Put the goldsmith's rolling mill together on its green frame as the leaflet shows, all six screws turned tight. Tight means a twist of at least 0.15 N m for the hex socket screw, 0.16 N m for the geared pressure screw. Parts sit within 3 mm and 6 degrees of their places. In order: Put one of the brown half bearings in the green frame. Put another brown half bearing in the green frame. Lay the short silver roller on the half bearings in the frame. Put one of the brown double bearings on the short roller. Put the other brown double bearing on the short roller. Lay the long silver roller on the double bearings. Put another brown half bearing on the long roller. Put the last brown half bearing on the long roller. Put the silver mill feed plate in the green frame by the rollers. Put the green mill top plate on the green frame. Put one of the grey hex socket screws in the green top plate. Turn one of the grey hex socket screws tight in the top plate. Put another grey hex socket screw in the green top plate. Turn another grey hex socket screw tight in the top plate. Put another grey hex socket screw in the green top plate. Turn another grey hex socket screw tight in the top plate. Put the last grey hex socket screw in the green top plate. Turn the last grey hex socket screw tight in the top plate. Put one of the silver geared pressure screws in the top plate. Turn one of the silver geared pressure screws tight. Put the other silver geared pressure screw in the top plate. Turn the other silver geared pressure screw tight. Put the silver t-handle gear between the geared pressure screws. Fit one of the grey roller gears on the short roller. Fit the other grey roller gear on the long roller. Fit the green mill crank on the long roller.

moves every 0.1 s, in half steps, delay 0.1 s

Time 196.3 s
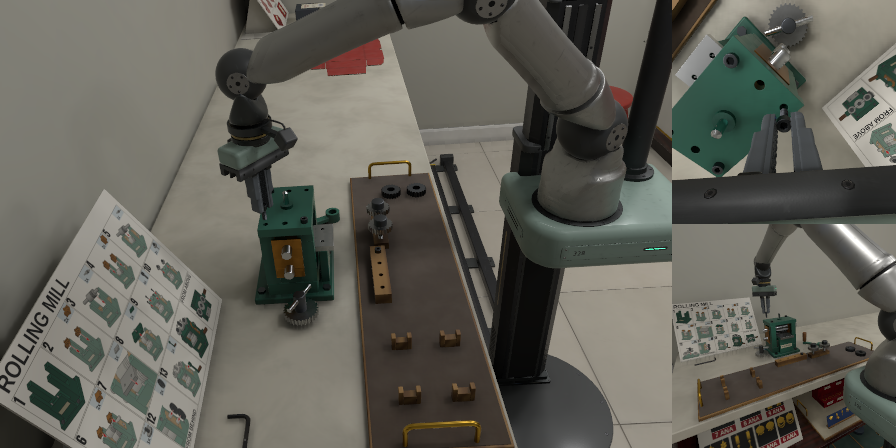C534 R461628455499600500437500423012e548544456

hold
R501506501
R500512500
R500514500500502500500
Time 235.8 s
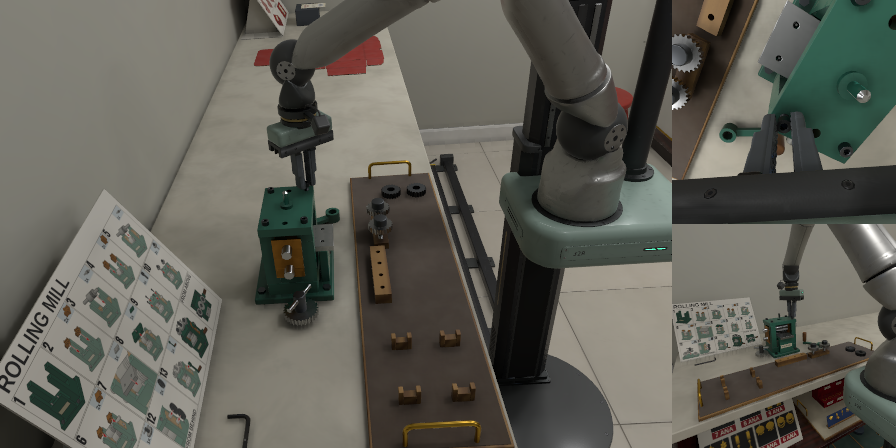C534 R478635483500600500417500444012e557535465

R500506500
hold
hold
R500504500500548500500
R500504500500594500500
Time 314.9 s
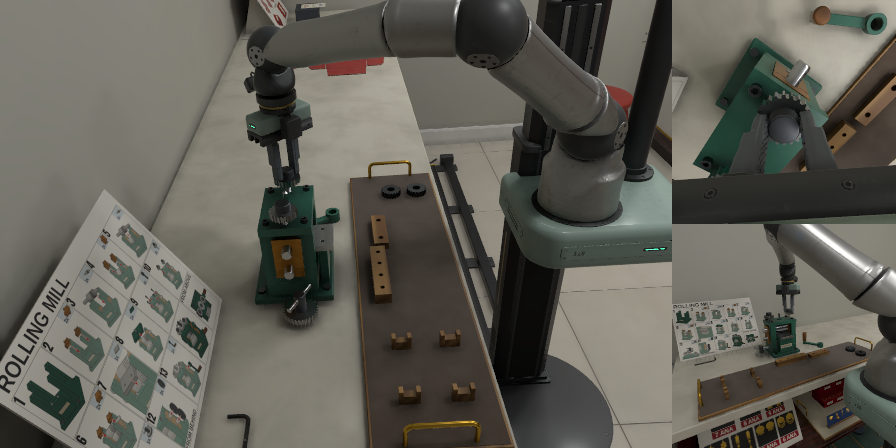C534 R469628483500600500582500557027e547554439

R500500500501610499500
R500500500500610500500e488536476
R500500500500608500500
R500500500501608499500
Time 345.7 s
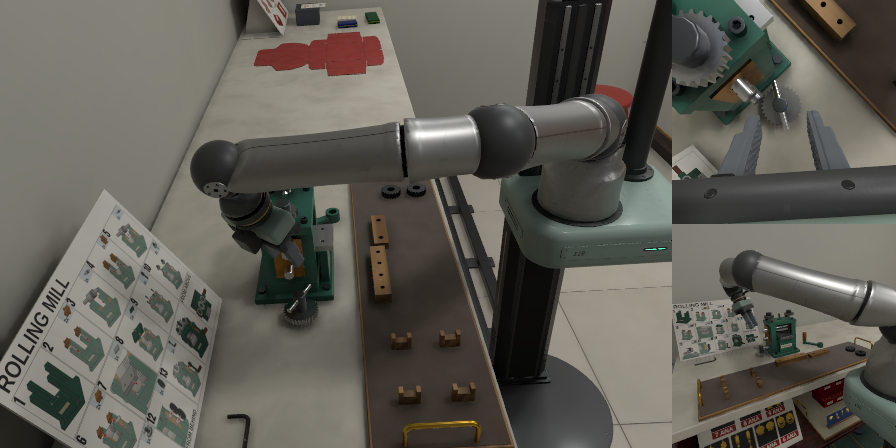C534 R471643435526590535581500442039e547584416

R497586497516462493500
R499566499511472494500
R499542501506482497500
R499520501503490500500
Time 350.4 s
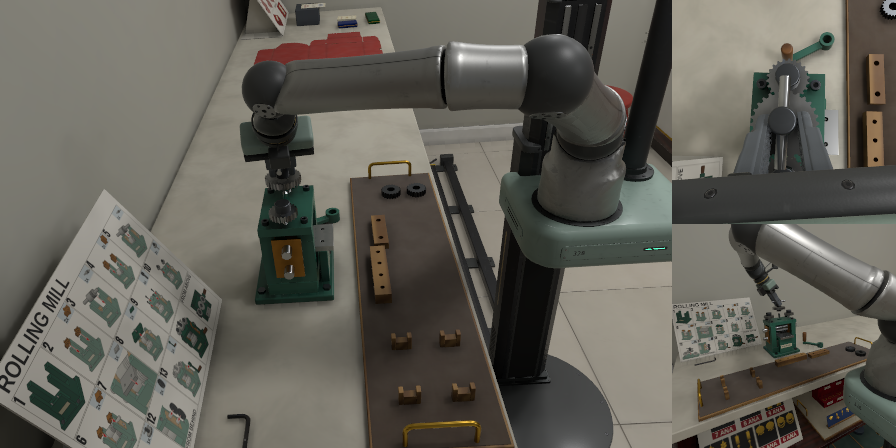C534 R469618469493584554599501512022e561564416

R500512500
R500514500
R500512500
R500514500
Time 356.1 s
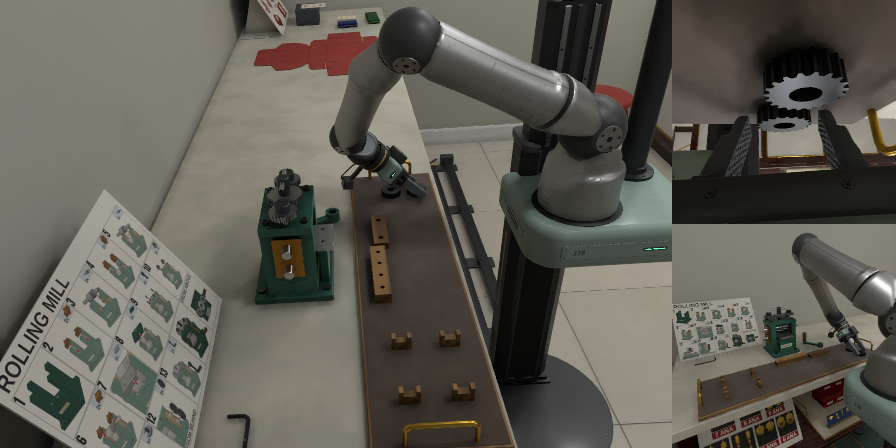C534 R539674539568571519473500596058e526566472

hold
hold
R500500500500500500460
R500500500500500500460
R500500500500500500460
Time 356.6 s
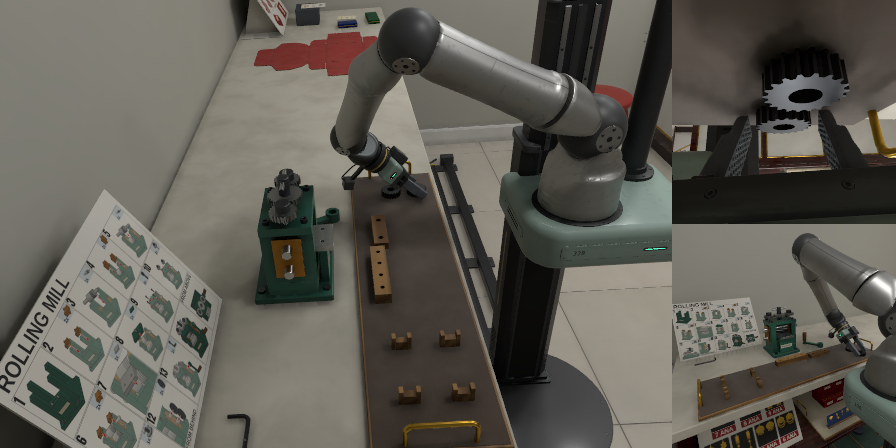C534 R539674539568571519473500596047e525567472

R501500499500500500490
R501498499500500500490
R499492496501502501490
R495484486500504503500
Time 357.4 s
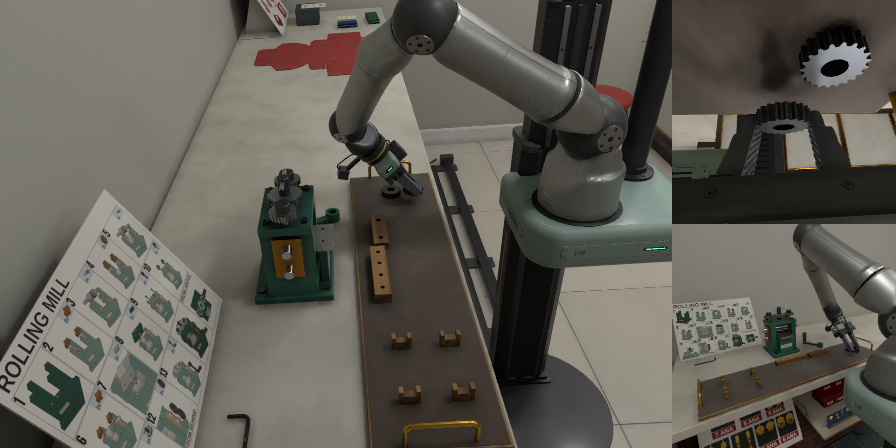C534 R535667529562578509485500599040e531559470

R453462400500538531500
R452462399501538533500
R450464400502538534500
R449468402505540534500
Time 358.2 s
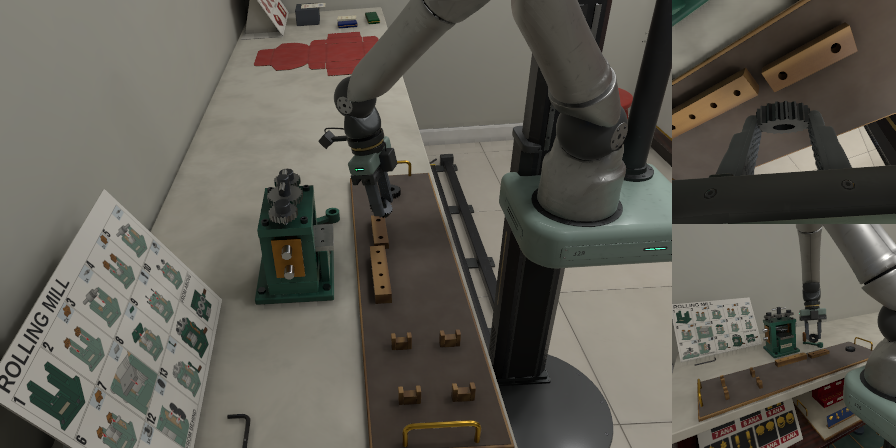C534 R513653486516598493543499590040e560535457

R446488405521542530500
R446492407522544529500
R445498409525544529500
R445504412528544526500
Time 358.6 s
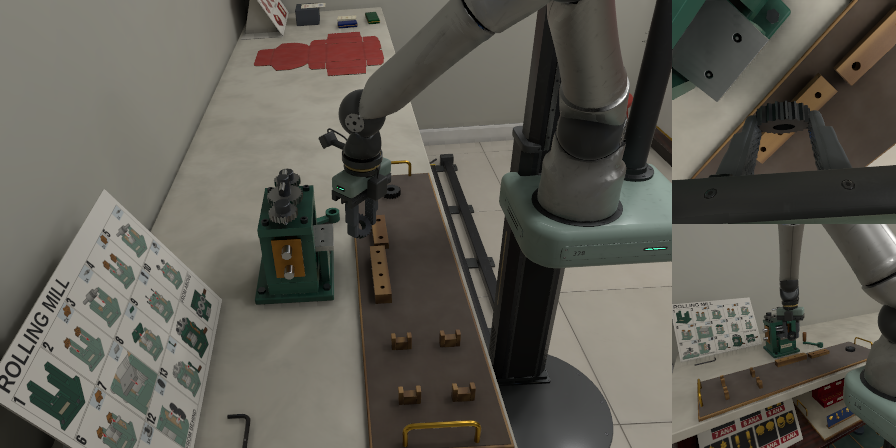C534 R501650465493600507570499571040e572535442

R442510414532546524500
R436516423536548523500
R430522434539548520500
R426526447539550518500
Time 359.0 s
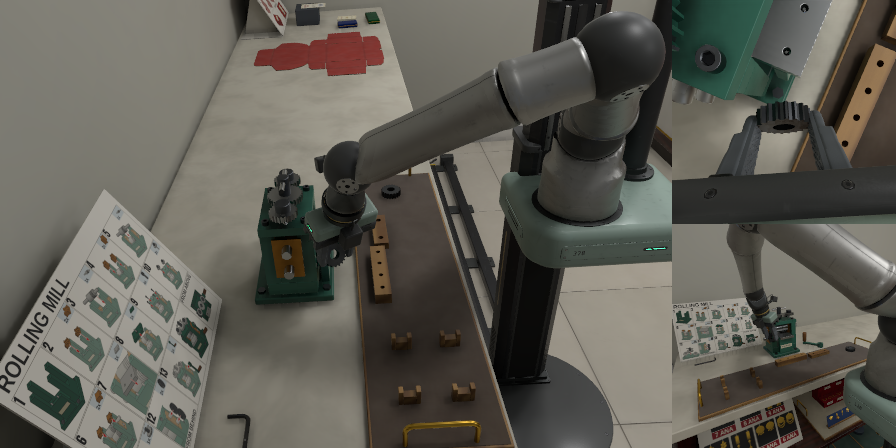C534 R488653447484592537591499542040e578557412

R424528465539550515500
R428528483539546509500
R445522498530534505500
R467514504520522503500
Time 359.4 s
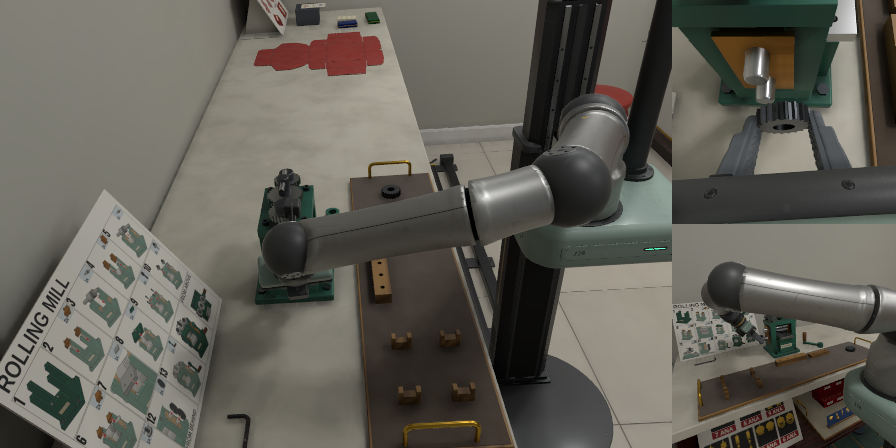C534 R472659441495575566600499508040e566593400

R484504504508512503500
hold
hold
hold
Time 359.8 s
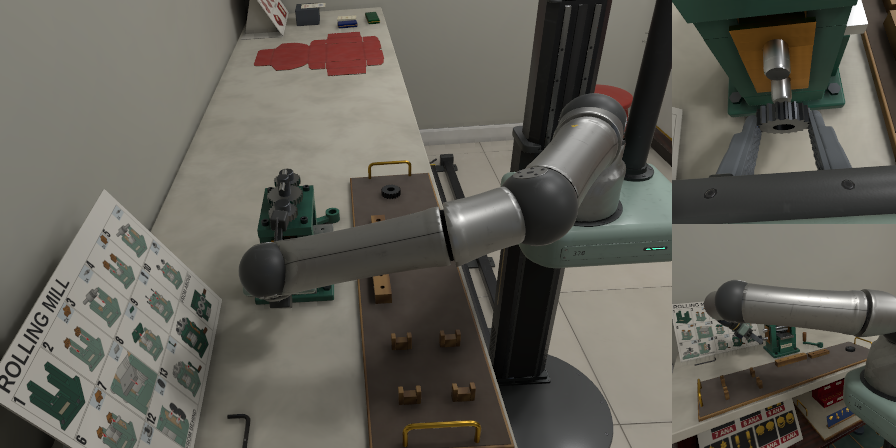C534 R469660441500571571600501500040e558601403

R501500507
R500500514
R500498514
R500498514
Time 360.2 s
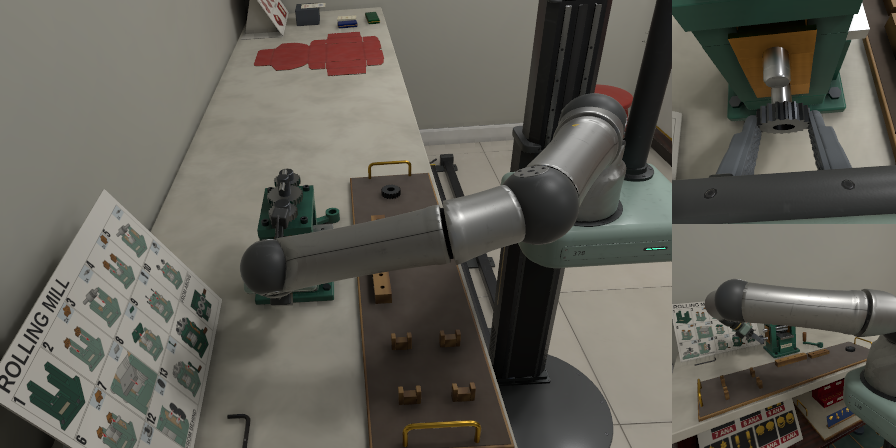C534 R469660443499571570600501500040e558601403

R501500518
R500500523
R501498518e497502500
R500498511e501506499
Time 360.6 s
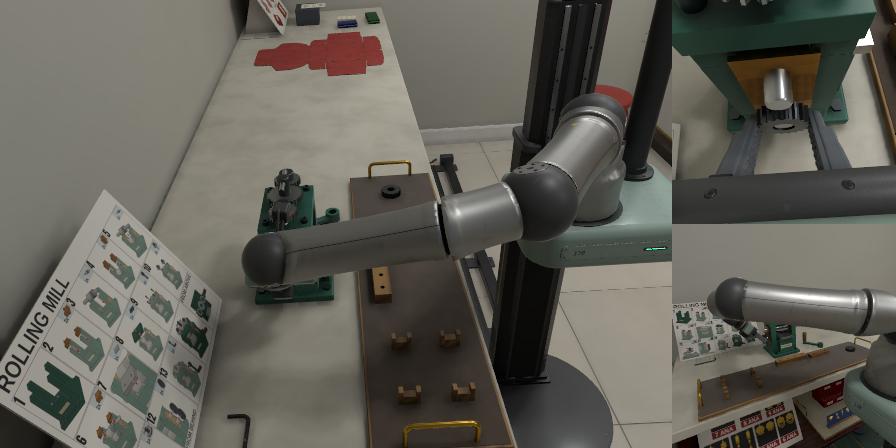C534 R469660447500571570600501500040e558600403

R500500506
hold
hold
hold
R500500500500500500511
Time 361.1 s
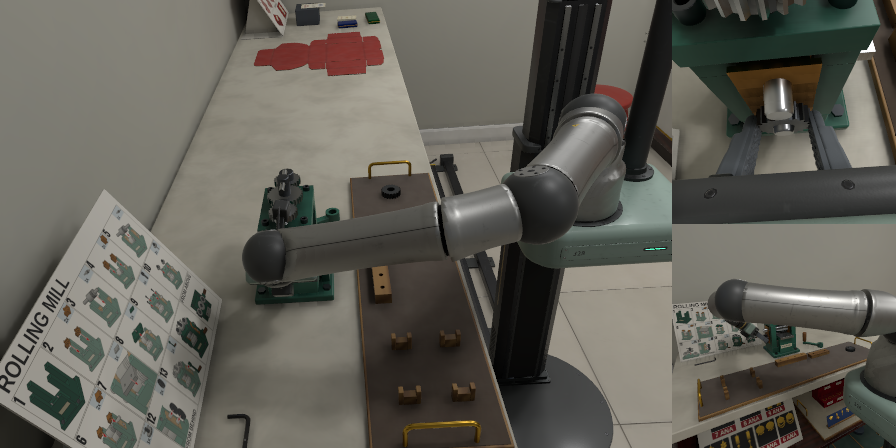C534 R469660448499571570600501500040e558601403

hold
hold
hold
hold
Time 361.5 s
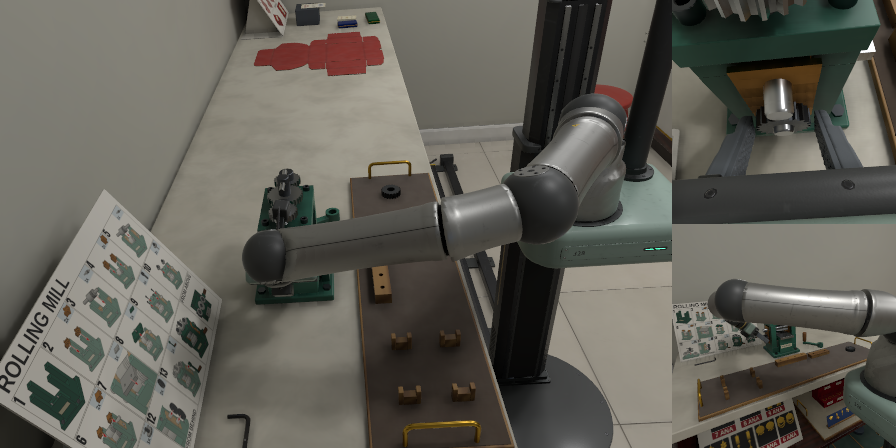C534 R469660448499571570600501500051e558601403

hold
R500492492
R500482483499498499500
R503468475496496499500
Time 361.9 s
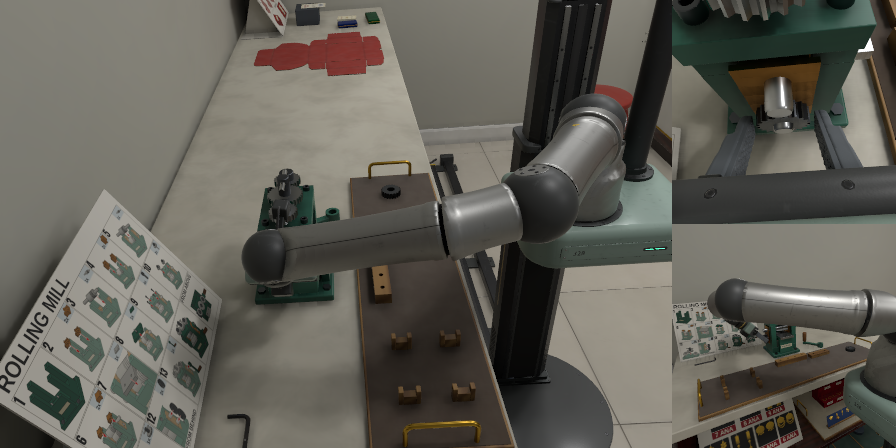C534 R469659447499571570600501500051e558600403

R510456473492492500500
R521440482483482500500
R534428495472472497500
R548424512462464492500
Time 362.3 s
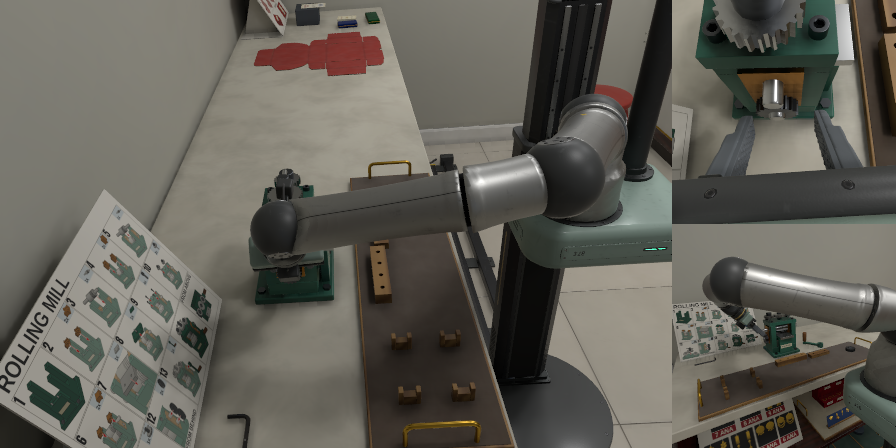C534 R472648443493578562599500511051e564590402

R558428525459458490500
R562440540458456485500
R559456555458454482506
R550478574461456480500e503382620
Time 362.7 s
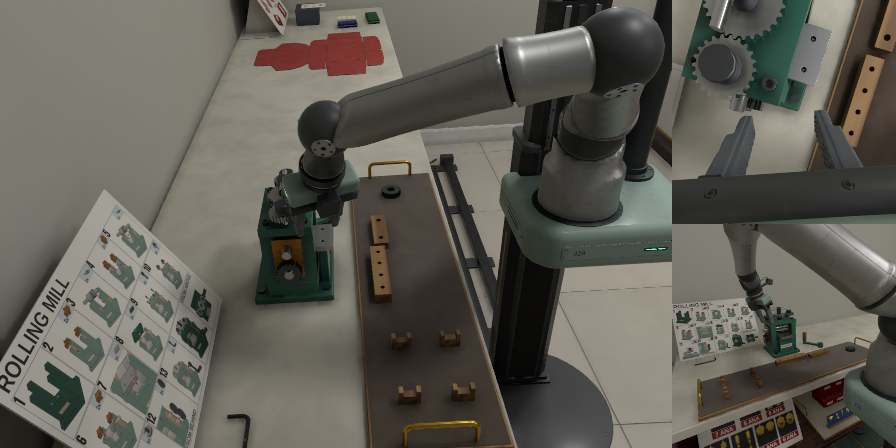C534 R483635448486592536593500538051e578556413

R541496585466458477500
R531512592469462474500
R527522597472464474500
R527532597476466476500
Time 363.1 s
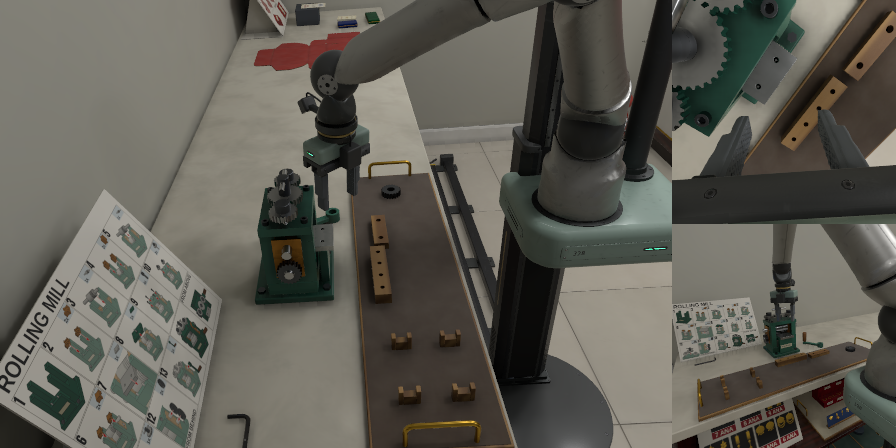C534 R494634469498600503574500568057e574536439

R528538595478466474500
R530542597479466473500
R528544595482468473500
R533546594485468473500
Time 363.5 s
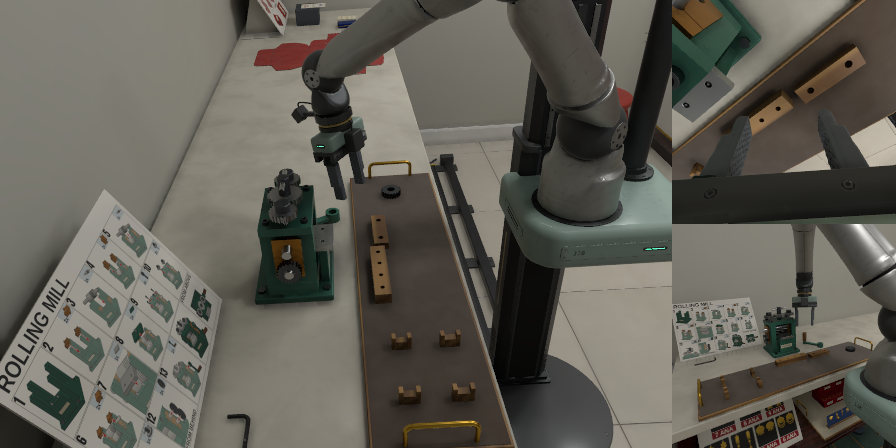C534 R500643490518598489554500584057e558537455

R534548595486468472500e419556546
R536550594488468470500e420564544
R534552592491468470500e426566547
R536550594491468470500e431570547
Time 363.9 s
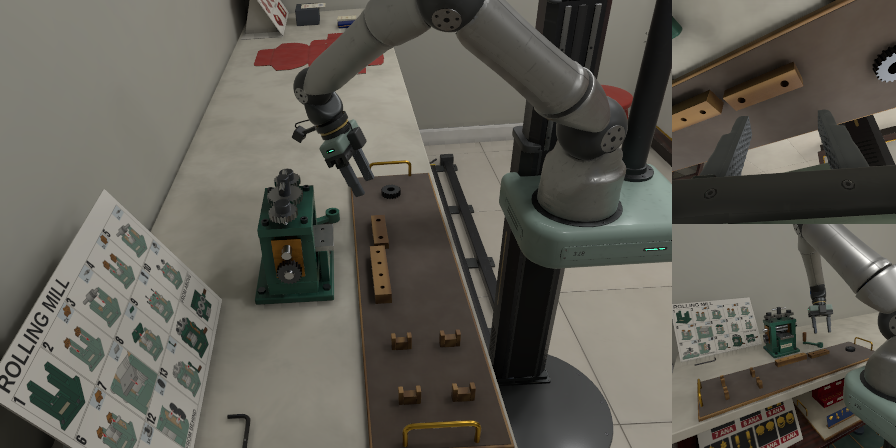C534 R507653511542590486531500595057e540549466

R536550594493468470500e439574546
R536550591496470470500
R533546585498472472500
R523534564499478479500
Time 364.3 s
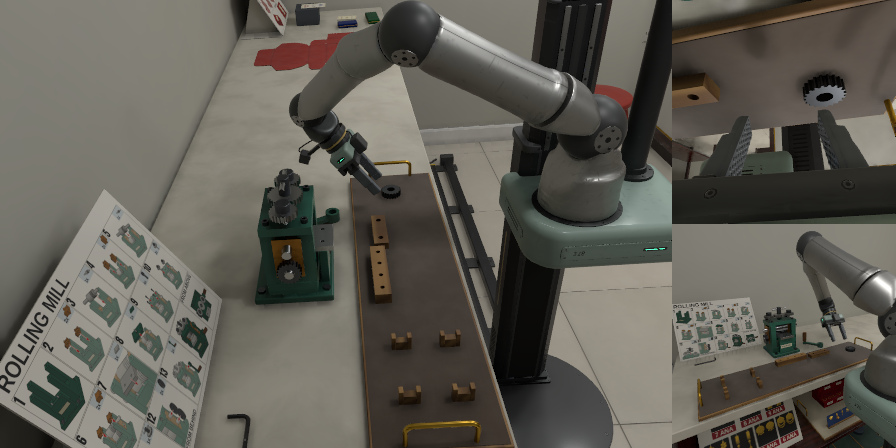C534 R515664531564577494509500600057e526565476

R515522538502486487500
R507510518503492494500
R501502507
R500498500500500500500
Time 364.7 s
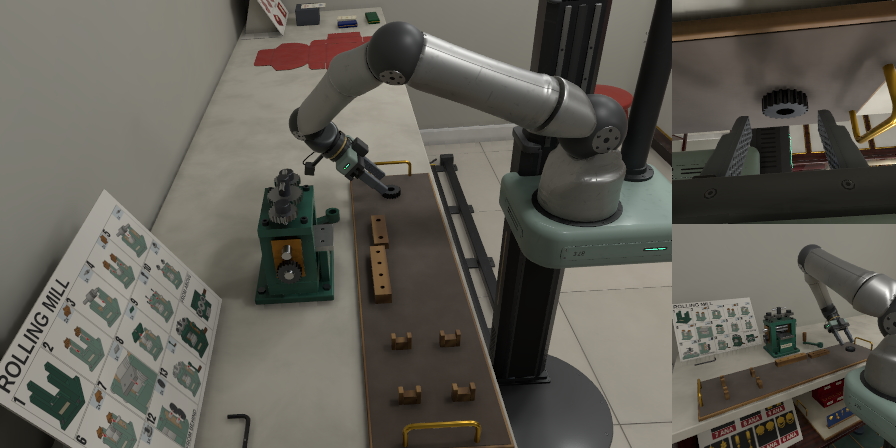C534 R518668538571571501499500600057e521574480

hold
R500502500
R507508502
R516514502
R523520500
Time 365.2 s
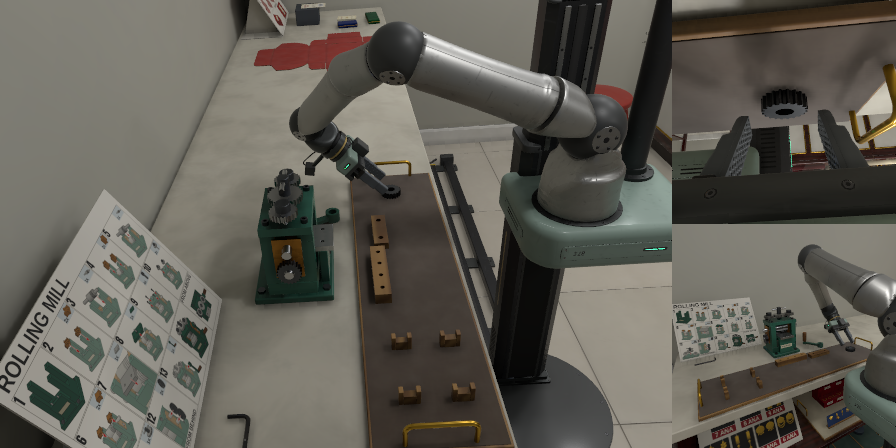C534 R519669539571571501499500600057e521574480

R524522499
R518518499
R511512500
hold
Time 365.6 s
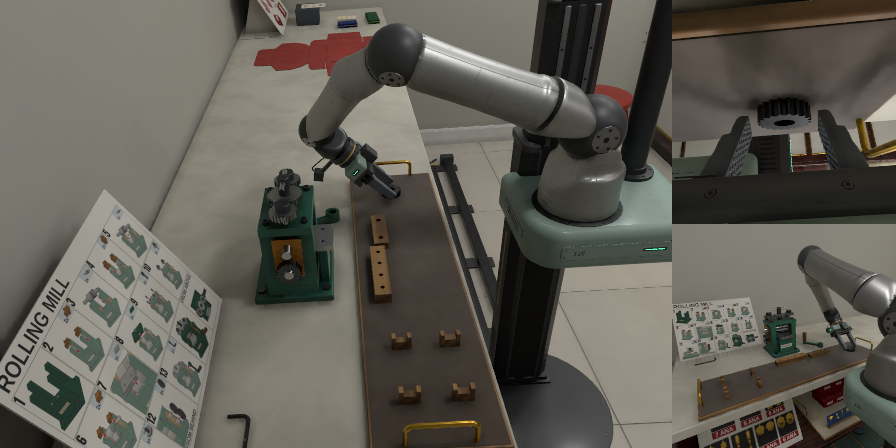C534 R523673539571571500499500600057e521574480

hold
hold
R500500500500500500460
R500500500500500500460
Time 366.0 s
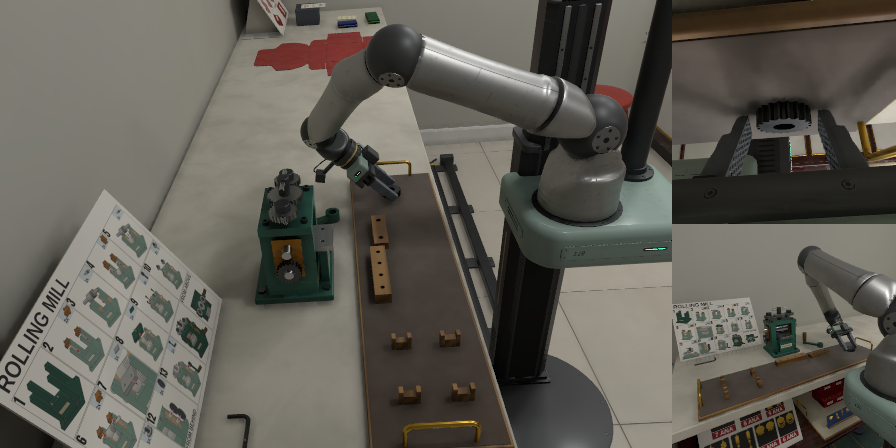C534 R524674539571571501499500600057e521575480

R501500499500500500460
R501500499500500500490
R500496497500500500490
R497490494500502503490
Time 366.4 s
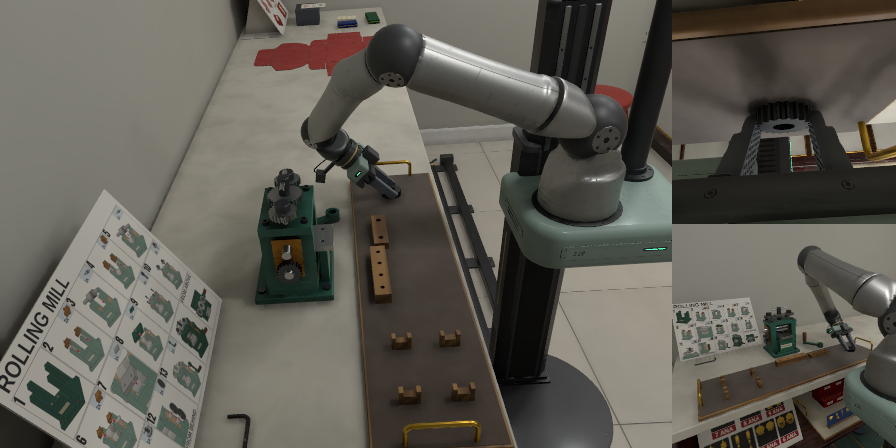C534 R524674538571571501499500600042e521574480

R492480477500508508500
R485470453500514514500
R477464430503522520500
R470460412504528527500e543434455
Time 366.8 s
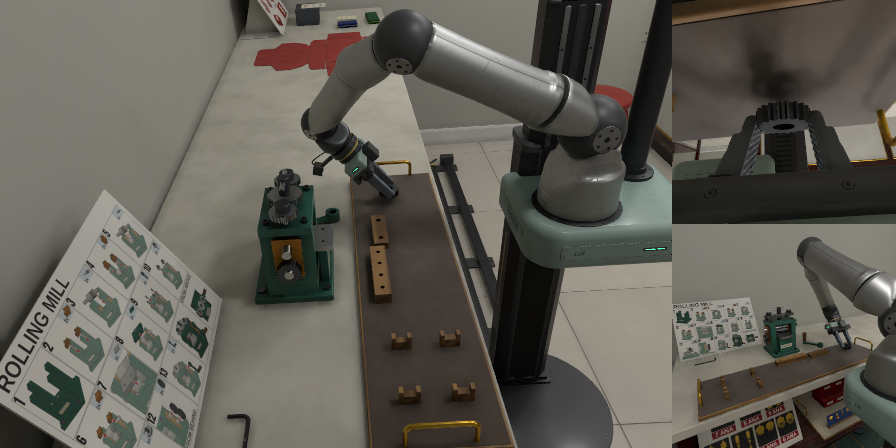C534 R522670533566575497505500600042e524568478

R467460403504530530500
R467462401507532530500
R467462403508532528500
R469462402509532530500
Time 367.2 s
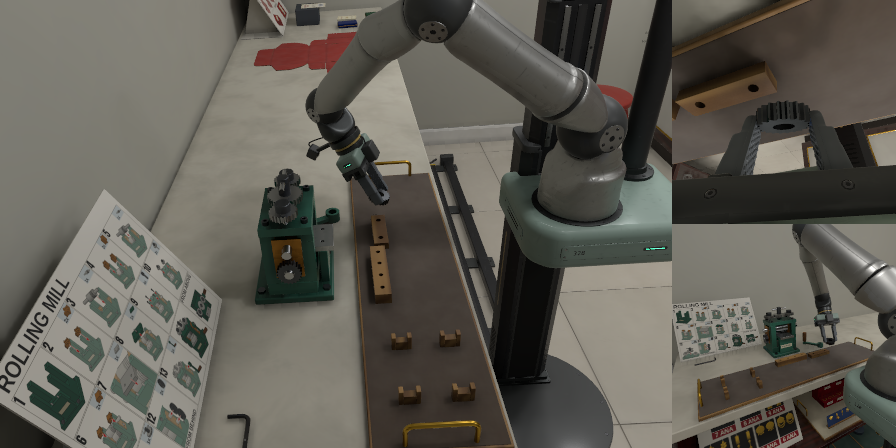C534 R515661510544589487530499595042e535553468

R469464402512532530500
R467466403514532528500
R466468405515532527500
R467472403518532527500
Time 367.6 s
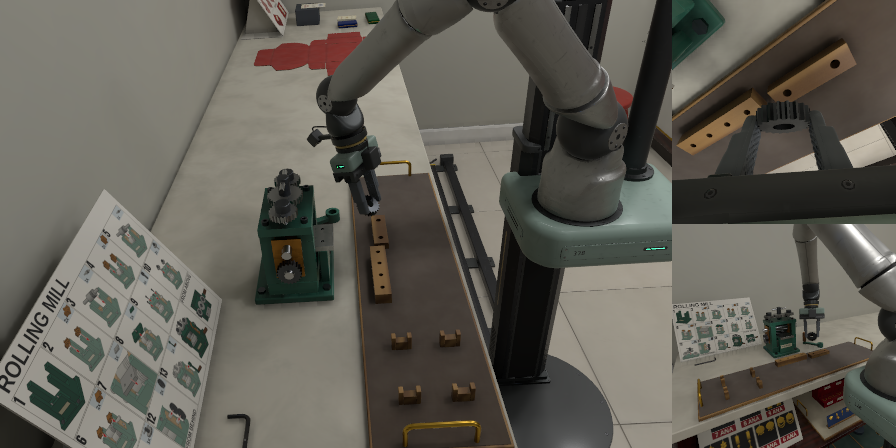C534 R507653488520597488553499585042e552541457

R467476403521534527500e576484432
R465478403522534526500e570500420
R462482406525536526500
R460486408529538524500
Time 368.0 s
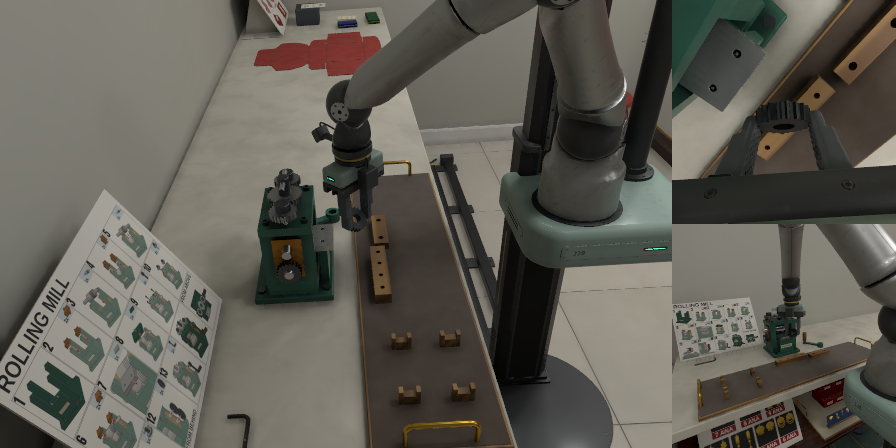C534 R500648467498600502573500568042e568537442

R455490410534538523500
R449494416535540522500
R442500426539544520500
R433504440542546518500
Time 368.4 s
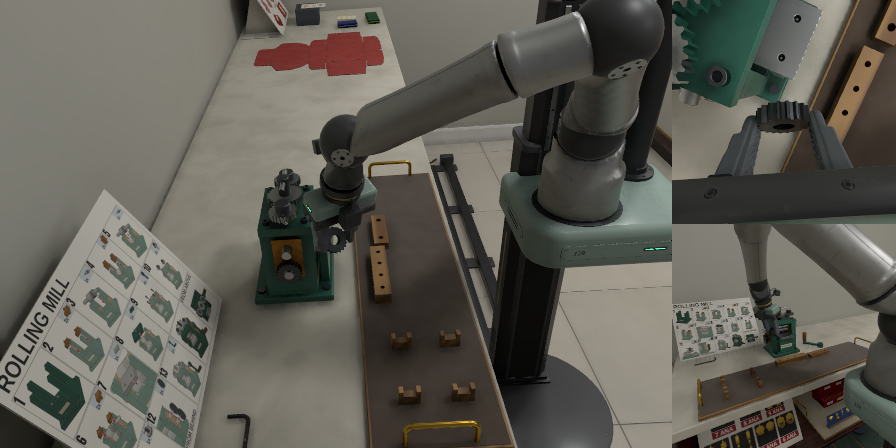C534 R489646448487594530590499543042e578552417

R427510459545546515500
R427514482544544510500
R438516494537538509500
R456512504525526506500
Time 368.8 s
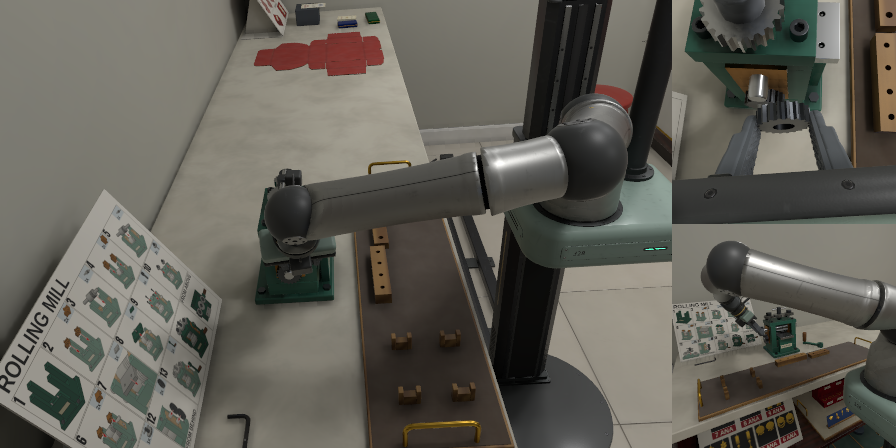C534 R474648440494577563599499510042e569584401

R477506505516514502500
R491502503
hold
R500498500
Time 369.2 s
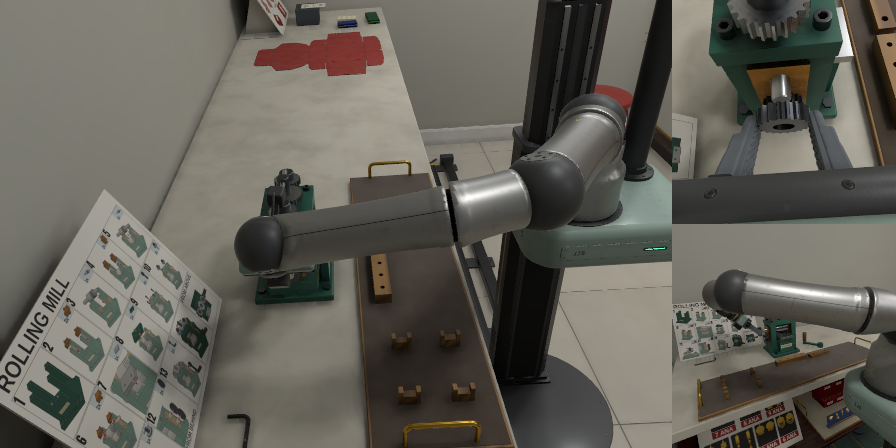C534 R469649441499571571600500500042e559596403

hold
R499498504
R500498511
R500498514
R500498514
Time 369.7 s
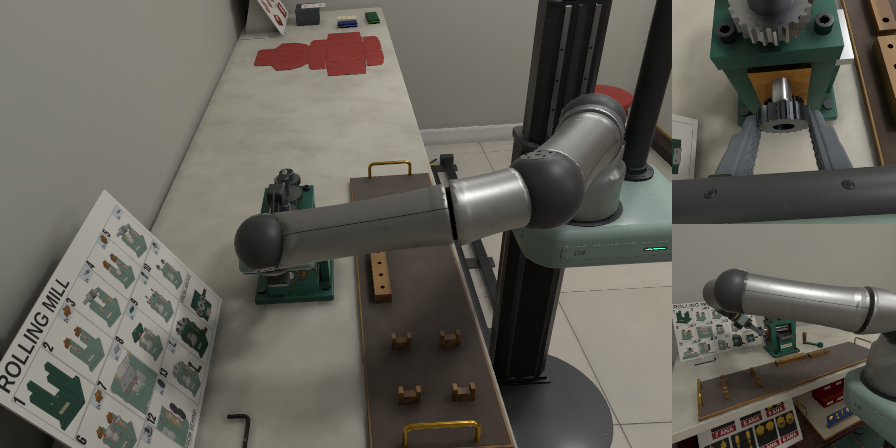C534 R469649442499571571600500501042e559595403

R500500517
R501500521e499504499
R500498520
R500498514
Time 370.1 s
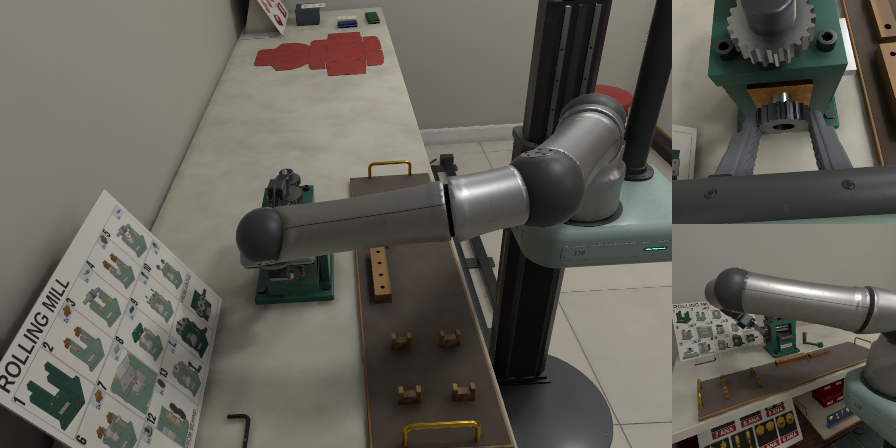C534 R469649446499571570600500501042e559595403

R500498508
hold
hold
R500500500500502500510
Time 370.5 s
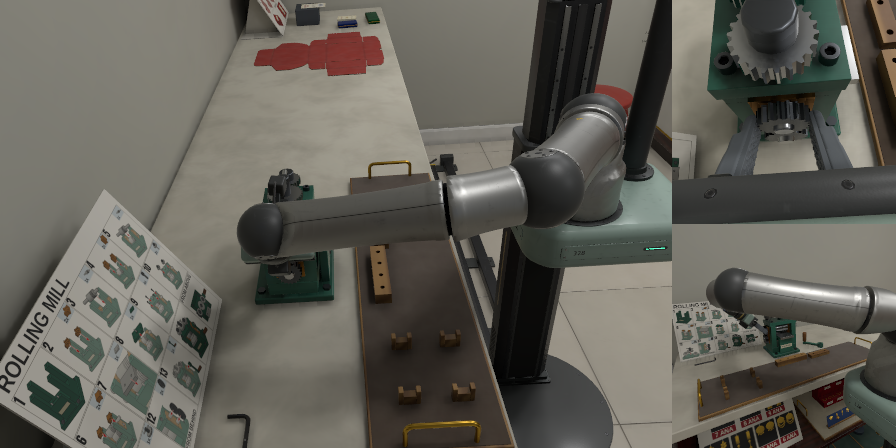C534 R469649448499571570600500501042e559595403

hold
hold
hold
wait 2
R502492493
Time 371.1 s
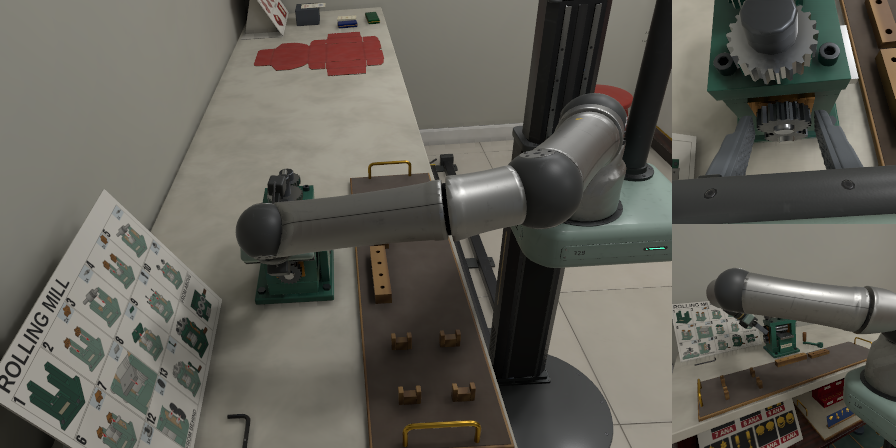C534 R469649448500571570600500500052e559595403

R500484486
R499470476499496501500
R499456473497492500500
R500438480496482499500
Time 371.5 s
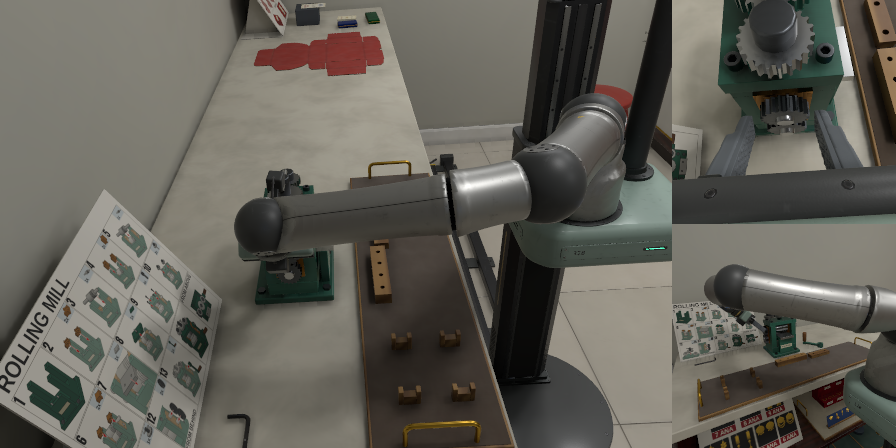C534 R469644444498572570600501502052e560593403

R497424494494470500500
R500416514492460500500
R501412533492454497500e558406514
R504420550490452496500e553398529
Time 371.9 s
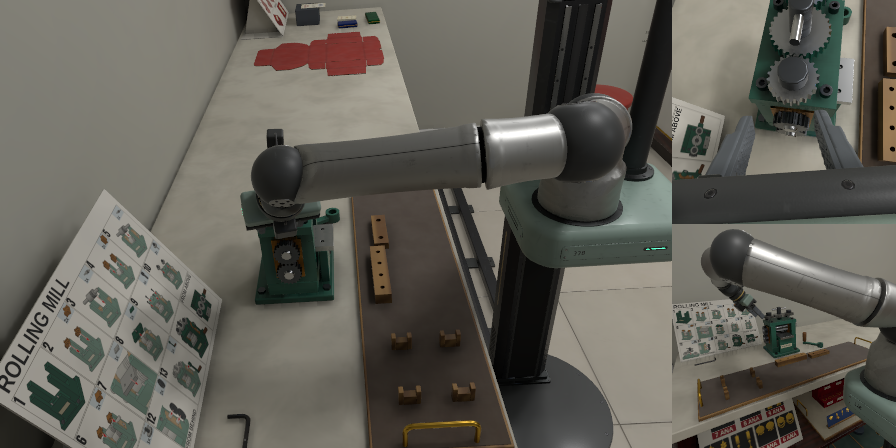C534 R469627445482575563596501526052e568579403

R508432562490450496494e550390546
R512448575490450496500e543388561
R514464584490452493500
R514482589492452491500
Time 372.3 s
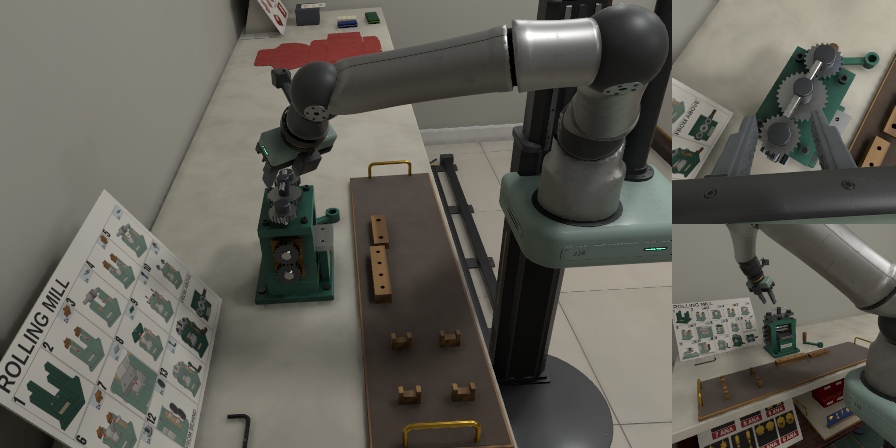C534 R471614459464581547580501560046e579555413

R517498592493450493493
R519514591494450491500
R517528589494450491495
R516540585496452490500
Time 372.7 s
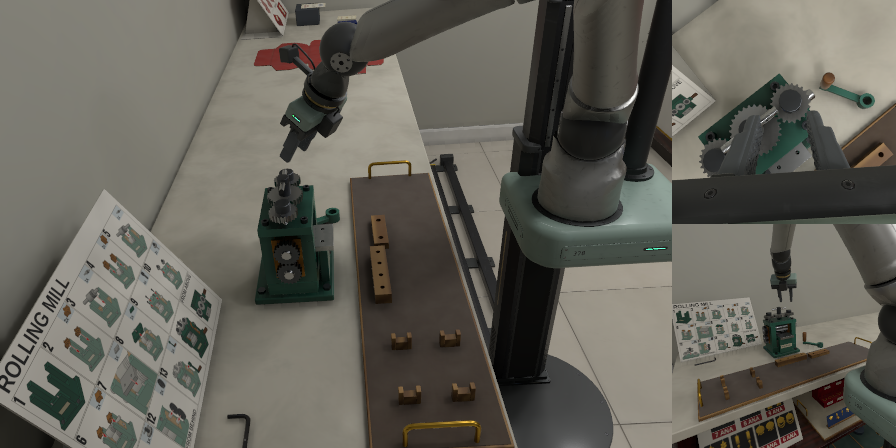C534 R474615480455585527552500586034e582533438

R519546579496452490500e477468614
R517550570496454490500e471486582
R516552562497456491500e464498563
R515558558499456490500
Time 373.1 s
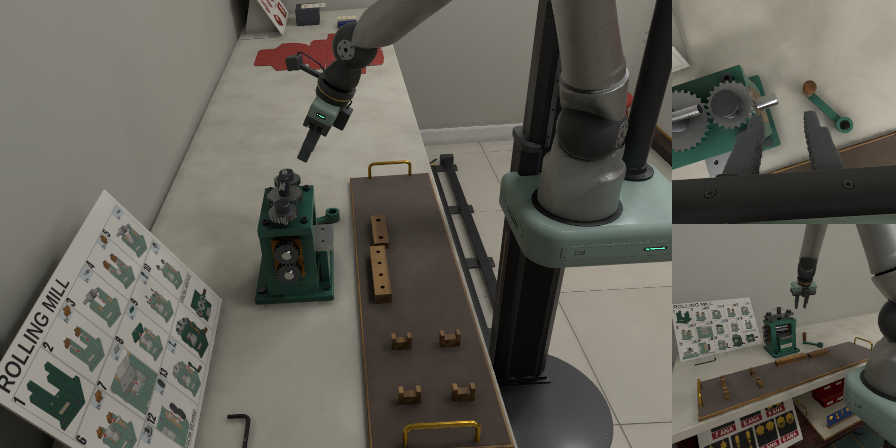C534 R478625496455589508519500598034e577525463

R513566557500456489500
R513574557502454490500
R516580554502452490500
R516584551502452490500
